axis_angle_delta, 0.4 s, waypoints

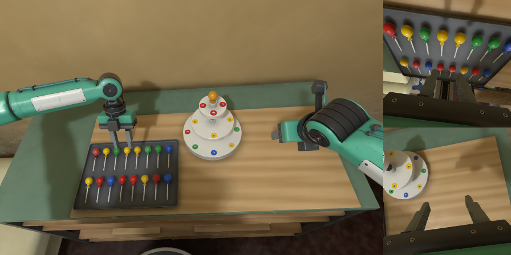R 612 -278 243, 41 15 -90, 33 -94 0, 70. L 505 225 121, -45 -14 -88, 28 -96 1, 38. Base. Camera 246 -153 763, 51 22 -83, 31 -95 -7

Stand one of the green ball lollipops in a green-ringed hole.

right position: 0.0 0.0 0.0
left position: -2.7 5.5 -6.1; rotation: -0.23 0.83 0.50 6.3
base: 0.0 0.0 0.0
